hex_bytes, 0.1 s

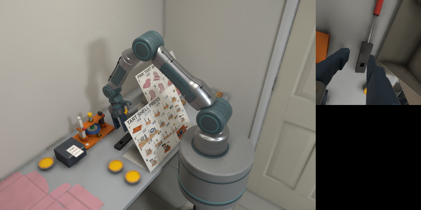R -187 1036 1156, 22 96 -15, 81 -26 -53, 49. Base. Camera 1119, 0 60 80, 100 0 0

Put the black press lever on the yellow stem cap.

80582985C800800800739800800800
